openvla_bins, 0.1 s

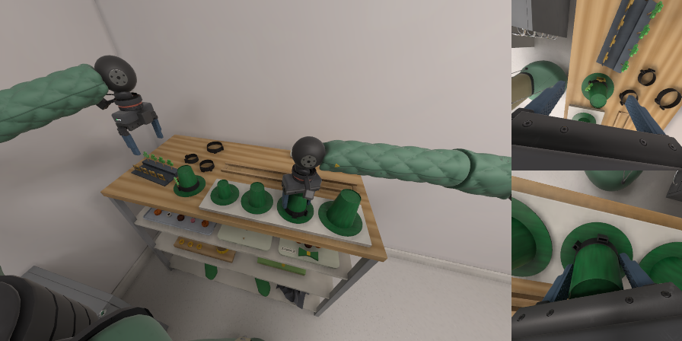R 142 112 596, 0 77 64, -98 12 -14, 75. L -371 -97 591, 0 76 65, 25 -63 74, 103. Base. Head 14 39. Camera 521, 0 -77 -64

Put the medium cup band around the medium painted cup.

128 128 128 128 128 128 207 128 128 128 128 128 128 239 128 128 128 128 128
